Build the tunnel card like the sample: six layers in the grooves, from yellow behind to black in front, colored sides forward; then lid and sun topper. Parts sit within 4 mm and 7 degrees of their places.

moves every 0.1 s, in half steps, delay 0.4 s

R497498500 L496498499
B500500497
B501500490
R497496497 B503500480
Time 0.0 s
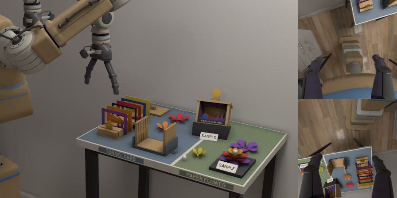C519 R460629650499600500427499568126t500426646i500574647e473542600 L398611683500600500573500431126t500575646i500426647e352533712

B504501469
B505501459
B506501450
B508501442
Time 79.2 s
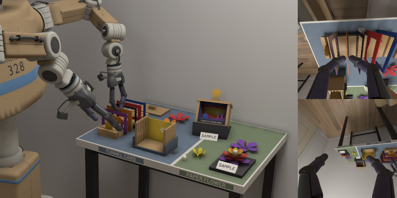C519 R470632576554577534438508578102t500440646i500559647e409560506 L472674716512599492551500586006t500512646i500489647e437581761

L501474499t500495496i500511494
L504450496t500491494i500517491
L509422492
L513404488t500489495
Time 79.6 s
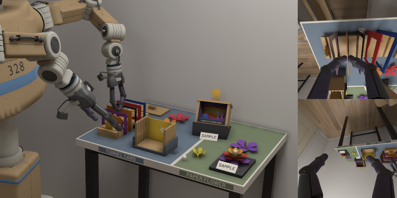C519 R470632576554577534438508578102t500440646i500559647e409560506 L472674716512599492551500586000t500508647i500493648e437581761

L521402479
L532410470500500500500e531450471
L550432453499500499500e546446458
L562458440e559444440
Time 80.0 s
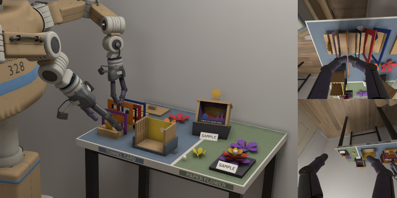C519 R470632576554577534438508578102t500440646i500559647e409560506 L473665715513599492551501586000t500508645i500495646e436578762

L571482429497500497500e564454428
L570496428
L571504427497500495500
L568506430
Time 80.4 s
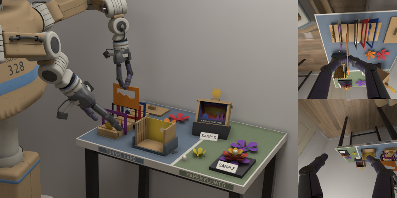C519 R470632576554577534438508578102t500440646i500559647e409560506 L480647709513599491551501586000t500508645i500494646e441569757

L564506434496500496500
L559504440
L543502455497500497500
L531502469498500496500
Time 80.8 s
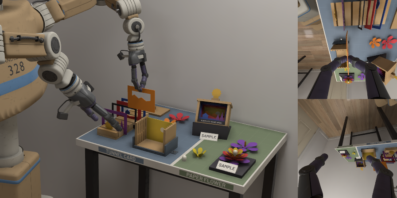C519 R470632576554577534438508578102t500440646i500559647e409560506 L496646694514598490550501586000t500508645i500494646e454562742

L513500485
hold
hold
hold
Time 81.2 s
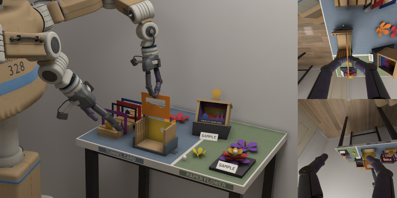C519 R470632576554577534438508578102t500440646i500559647e409560506 L508647682515598488551502586000t500508645i500494646e462563729

hold
hold
L497504503497500500500
L497510506
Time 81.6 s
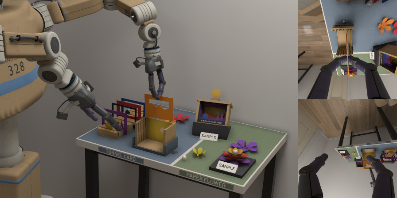C519 R470632576554577534438508578102t500440646i500559647e409560506 L510648680517598488551502586000t500508645i500494646e463563727

L495512506499500501500
L493508505
L493508502
L497512500500500503500
L500520497502500504500
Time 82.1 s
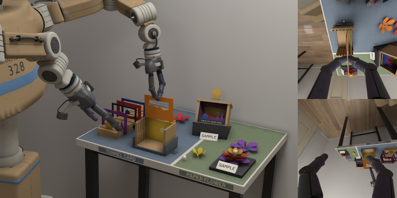C519 R470632576554577534438508578102t500440646i500559647e409560506 L510649681517598487551503586000t500508645i500494646e463564728

L504528496503500505500
L504538496503500505500
L504548496503500505500
L501556499
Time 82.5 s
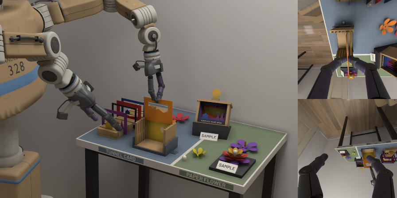C519 R470632576554577534438508578102t500440646i500559647e409560506 L509651681515598487550504586000t500508645i500494646e463566728

L497554500
L496542502
L496528502
L497510500
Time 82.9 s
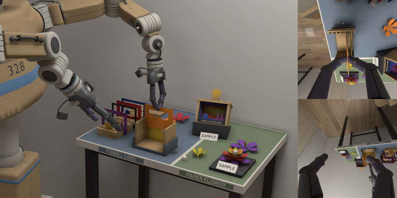C519 R470632576554577534438508578102t500440646i500559647e409560506 L511660680511599489550504586000t500508645i500494646e466570723

L497502500
hold
hold
L499496501t500495498i500507497
